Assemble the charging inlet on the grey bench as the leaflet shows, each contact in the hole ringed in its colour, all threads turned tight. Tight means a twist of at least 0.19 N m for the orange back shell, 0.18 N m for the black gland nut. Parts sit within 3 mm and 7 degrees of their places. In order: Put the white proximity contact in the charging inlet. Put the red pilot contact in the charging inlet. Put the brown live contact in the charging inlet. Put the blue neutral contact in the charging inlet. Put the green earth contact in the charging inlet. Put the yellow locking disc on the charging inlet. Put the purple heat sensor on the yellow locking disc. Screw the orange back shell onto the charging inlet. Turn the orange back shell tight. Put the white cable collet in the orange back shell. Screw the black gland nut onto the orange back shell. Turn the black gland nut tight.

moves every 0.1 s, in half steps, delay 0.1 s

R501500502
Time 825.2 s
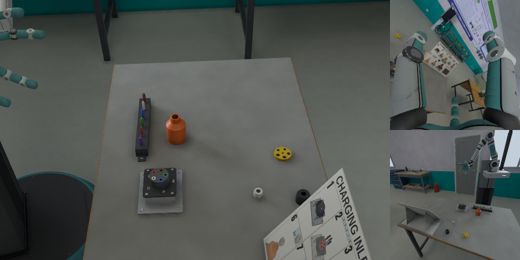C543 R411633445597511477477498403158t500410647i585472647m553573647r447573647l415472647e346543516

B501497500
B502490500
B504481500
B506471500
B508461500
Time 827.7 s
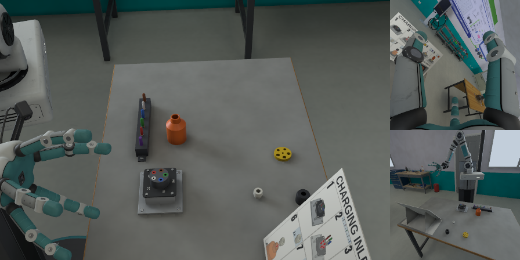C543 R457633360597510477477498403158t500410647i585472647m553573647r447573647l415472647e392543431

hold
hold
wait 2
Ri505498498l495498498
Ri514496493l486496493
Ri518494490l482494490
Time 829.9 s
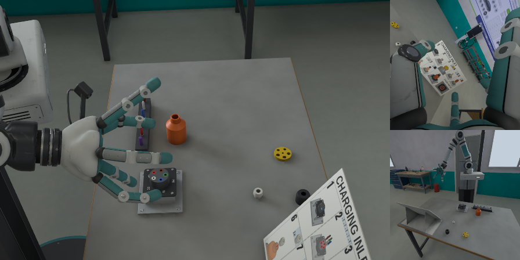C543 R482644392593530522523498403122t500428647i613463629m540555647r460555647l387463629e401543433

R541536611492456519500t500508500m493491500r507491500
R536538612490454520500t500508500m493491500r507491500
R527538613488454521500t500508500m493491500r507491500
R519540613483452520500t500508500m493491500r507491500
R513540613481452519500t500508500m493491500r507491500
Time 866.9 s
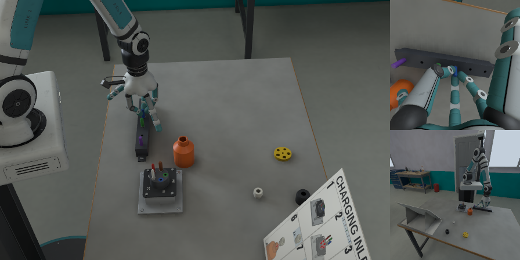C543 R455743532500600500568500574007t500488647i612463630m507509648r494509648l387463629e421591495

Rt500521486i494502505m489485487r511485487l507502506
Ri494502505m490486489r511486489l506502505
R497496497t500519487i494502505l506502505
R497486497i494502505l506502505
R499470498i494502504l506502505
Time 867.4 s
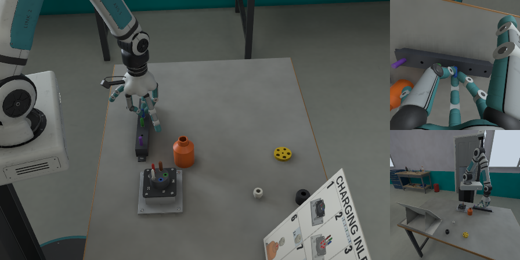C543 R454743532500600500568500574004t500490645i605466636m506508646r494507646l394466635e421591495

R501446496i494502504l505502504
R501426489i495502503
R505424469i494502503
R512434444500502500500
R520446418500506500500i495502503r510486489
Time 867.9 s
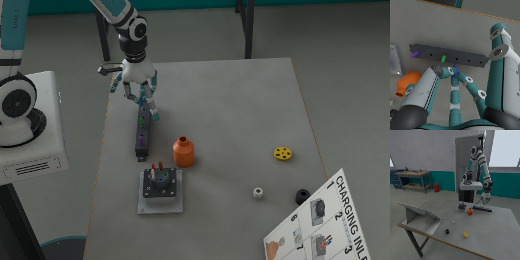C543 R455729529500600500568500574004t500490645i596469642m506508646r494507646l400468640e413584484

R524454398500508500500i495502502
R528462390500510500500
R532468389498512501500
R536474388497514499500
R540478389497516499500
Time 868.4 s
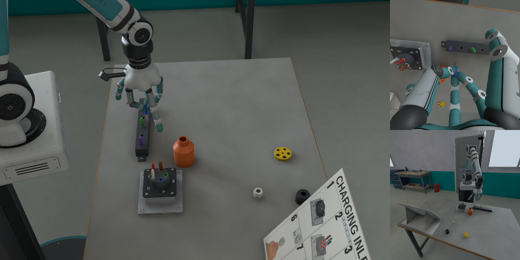C543 R462717503500600501573500568004t500490645i589471645m506508646r494507646l401468640e403579468

R537484385498516501500
R533490385498516501500
R524496383497516499500
R517502388497516499500
R509516409497514499500
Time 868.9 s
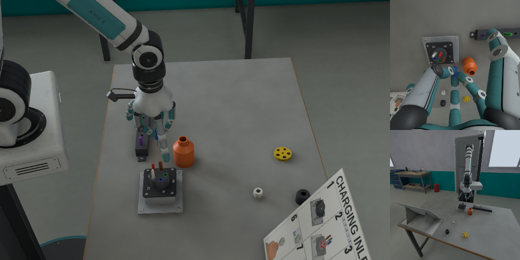C543 R471713473500600501583499556004t500490645i589472645m506508646r494507646l401468640e400578461

R505528436497510499500m491485489
R502540466
R500546487
R499536498498500501500
R499522498
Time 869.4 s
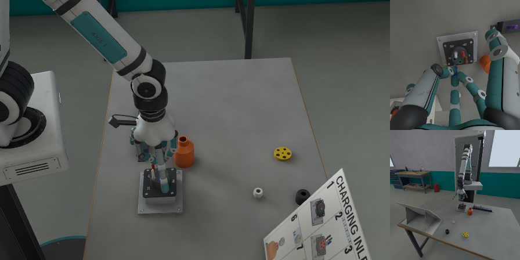C543 R473720458500600501587499550004t500490645i589472645m506508646r494507646l401468640e409580459

R499510498
hold
hold
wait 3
R500500500
hold
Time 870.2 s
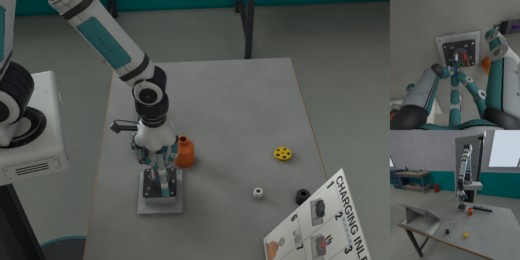C543 R473725458500600500587500550004t500490645i589472645m506508646r494507646l401468640e412580459

hold
hold
R497500499
R497504499501500496500
R497508497
R497508497
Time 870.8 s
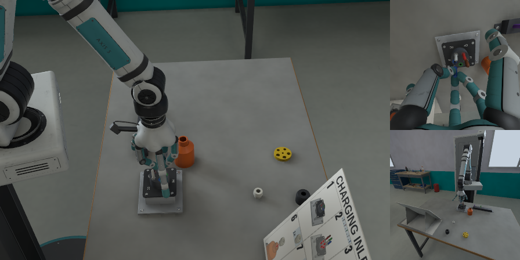C543 R473725458502600500587498550004t500490645i589472645m506508646r494507646l401468640e412581459

R499510498
R500510500
R498510501
R497508499
R499508498
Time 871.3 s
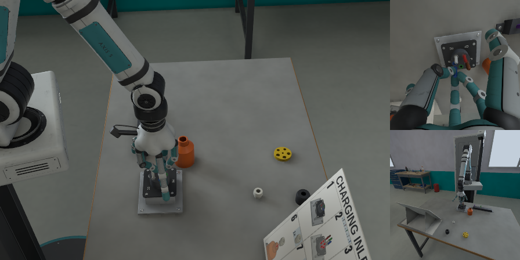C543 R473728458502600500587498550004t500490645i589472645m506508646r494507646l401468640e414581459

R499508498
R499510498
R497510499
R497510499
R499508498
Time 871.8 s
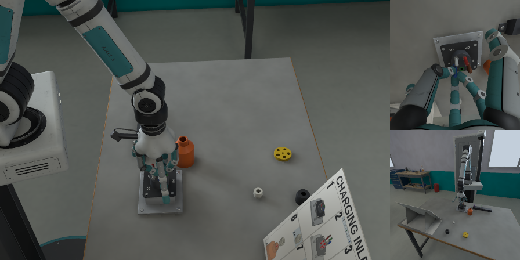C543 R473731458502600500587498550004t500490645i589472645m506508646r494507646l401468640e417582459

R499508498
R499508498
R498508501
hold
R499498498
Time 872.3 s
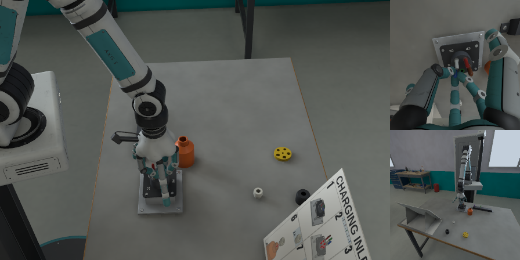C543 R473733458502600500587498550004t500490645i589472645m506508646r494507646l401468640e420583459

hold
hold
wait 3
R498500501t500517489m493486491r509488491
Rt500508495m497494496r504494496
Rt500499500m499500500r499500500
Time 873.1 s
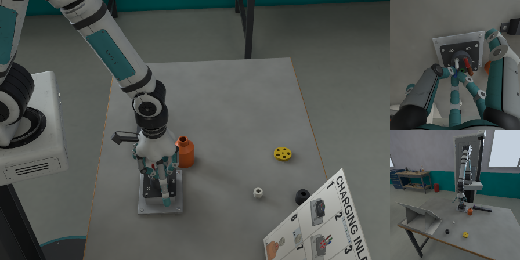C543 R473733458502600500587498550004t500490645i589472645m506508646r494507646l401468640e420583459

Rm500501500
Rr500501500
R499498498t500500499m501501499r500501499
R499488498t500498500i503499499m502502500r499502500l498499499
R498476501t500499500m501501500
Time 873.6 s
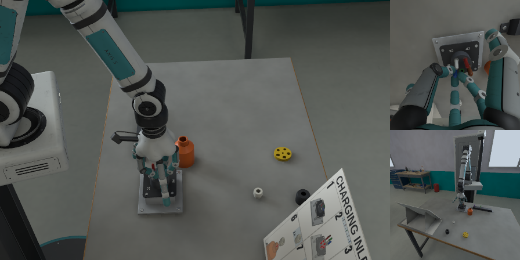C543 R473733458502600500587498550008t500488646i589472645m507510646r493509646l401468640e420583459

R499460511501498496500t500497500m502502500r498503500
R503450524501494491500t500498500i509497495m501502500r498503500l494498496
R510458551501488485500i514495491m501502500l492497494
R515472579502484479500t500499501i515495490l494498495
R513484599503482478500t500499501i512496491m501501501l494498495
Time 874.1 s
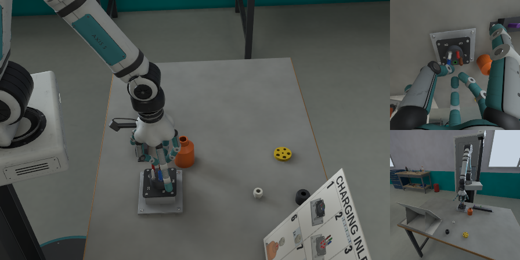C543 R474724464509600501584492554015t500485646i599468640m509512646r491512646l396466637e408580461

R509490606507480481500t500499501i508497493l494498494
R497496610507480487500i505498496r500501500l494498495
R483502610507480496500i503499497
R466510605503480503500
R454516601501478510500l499500499
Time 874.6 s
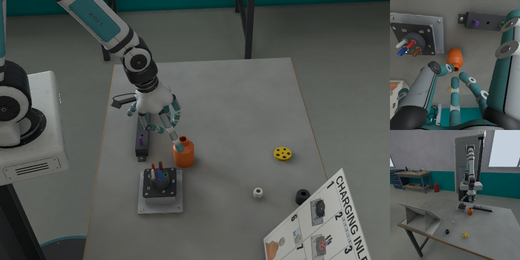C543 R475721493521597507571479568017t500483647i613463629m510514647r491513646l388464630e404579466

R442520594497478516500i504499497
R433524586492480519500i504499496
R437526572490482520500
R449528556490484520500
R468526531494490514500
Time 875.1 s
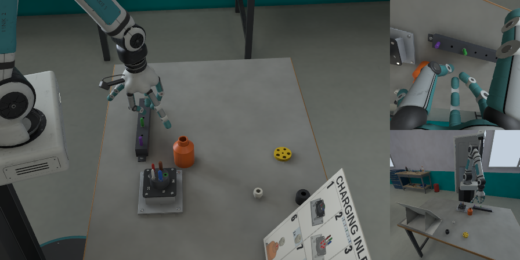C543 R461726516509599505560491579018t500483647i612464630m510514647r490514646l387464629e410582477

R483520514498496507500
hold
hold
hold
R499512498
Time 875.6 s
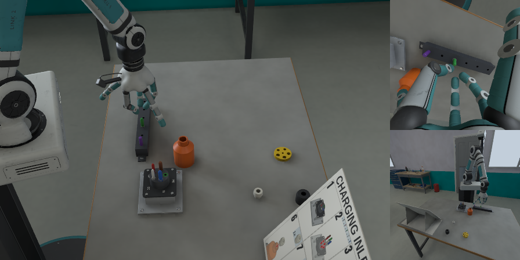C543 R454731522501600500555499583018t500483647i613463629m510514647r490514646l387463629e413584483

R501528497501500502500
R501540497
R501544497t500502500m498498500r500499501
R499536496t500505500m496495500r502497501
R497526497t500505500r502496500
